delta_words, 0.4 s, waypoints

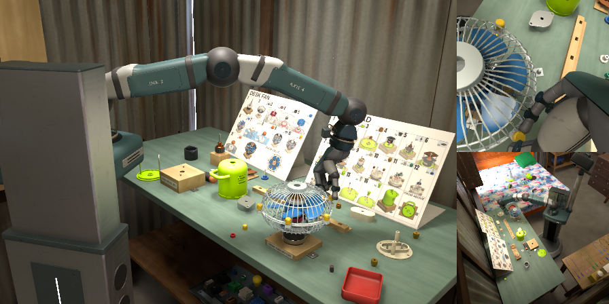R 269 487 1007, 4 82 -57, -40 53 74, 9, tips 18 16 125, 21 41 116, 5 40 64. Base. Camera 615, 0 33 94, 100 0 0

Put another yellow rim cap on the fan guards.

R down 2 near 1 ccw 1 close 3t500502500i500499499m500500500 B500500500
